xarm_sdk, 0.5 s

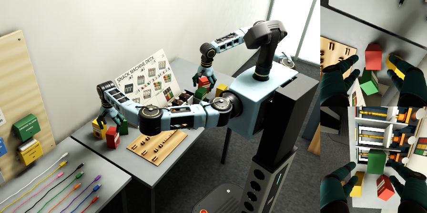R 427 -99 955, 0 0 -100, 95 31 0, 74, tips 18 -46 131, 19 45 131, -19 45 131, -19 -45 131. L 512 476 933, 0 0 -100, 85 53 0, 64, tips 19 40 131, 19 -40 131, -19 -40 131, -19 40 131. Base. Camera -464 1039 1948, 58 -52 -63, -67 -75 1
right.set_servo_cartesian([426.8, -98.9, 955.1, 179.7, 0.0, 108.1])
right.set_gripper_position(565)
right.move_thumb(18.5, -45.6, 131.0)
right.move_index(18.6, 44.8, 131.2)
right.move_middle(-18.6, 44.7, 131.2)
right.move_ring(-18.6, -44.8, 131.3)
left.set_servo_cartesian([512.2, 476.4, 933.1, 180.0, 0.1, 122.2])
left.set_gripper_position(485)
left.move_thumb(18.5, 39.9, 131.2)
left.move_index(18.6, -40.1, 131.0)
left.move_middle(-18.6, -39.7, 131.2)
left.move_ring(-18.6, 39.9, 131.1)
base.move(0.0, 0.0, 0.0)

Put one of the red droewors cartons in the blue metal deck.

right.set_servo_cartesian([411.5, -165.1, 970.8, 180.1, 0.0, 149.7])
right.set_gripper_position(580)
right.move_thumb(18.5, -46.4, 130.9)
right.move_index(18.6, 46.3, 131.1)
right.move_middle(-18.6, 46.1, 131.1)
right.move_ring(-18.6, -46.3, 131.2)
left.set_servo_cartesian([512.3, 476.1, 933.3, 179.9, 0.1, 122.2])
left.set_gripper_position(488)
left.move_thumb(18.5, 40.0, 131.2)
left.move_index(18.6, -40.4, 131.0)
left.move_middle(-18.6, -40.5, 131.1)
left.move_ring(-18.6, 39.6, 130.8)
base.move(0.1, 0.0, 0.0)
